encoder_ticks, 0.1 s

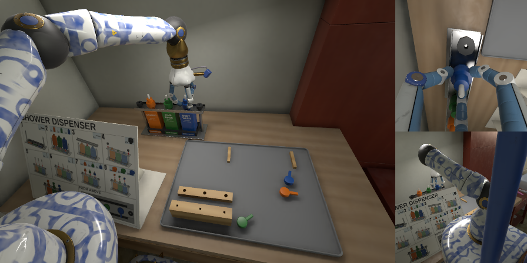R joints -16 69 -65 66 60 77 162, 638 -129 153, 0 0 -100, -92 40 0, 29, tips 0 -22 146, 20 12 146, -19 12 146. Torso joints 574. Base. Camera 77 -324 538, 71 21 -68, 20 -98 -9
1861,2837,1311,2799,2735,2926,3890,29,0,-22,146,20,12,146,-19,12,146,574,0,0,2048

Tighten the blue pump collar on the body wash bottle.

1858,2836,1311,2803,2734,2925,3886,15,0,-18,145,14,9,144,-14,8,144,575,0,0,2048
